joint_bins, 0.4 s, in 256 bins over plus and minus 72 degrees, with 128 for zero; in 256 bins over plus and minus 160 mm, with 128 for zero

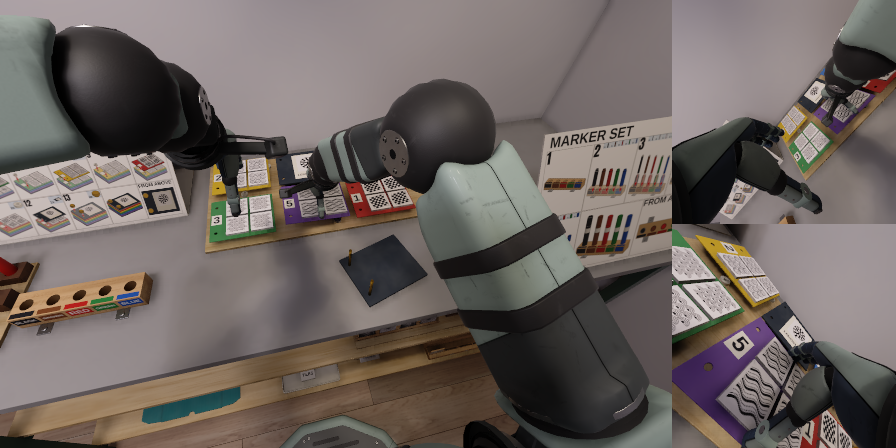R joints 126 -13 10 82 10 -7 11, 633 -76 853, 0 0 -100, 100 1 0, 81, tips 13 -20 98, 18 96 100, 3 98 101, -13 108 93. L joints 158 13 53 110 53 -19 3, 476 61 1069, 0 0 -100, -100 0 0, 81, tips 13 10 103, 18 -89 104, 3 -89 105, -11 -90 102. Torso joints 646. Base. Camera 130 -15 1374, 62 -13 -77, -21 -98 0

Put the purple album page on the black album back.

149 141 124 163 115 142 113 255 128 128 128 128 128 128 128 128 128 128 128 128 128 128 128 128 128 128 128 255 128 128 128 128 128 128 128 128 128 128 128 128 128 128 128 128
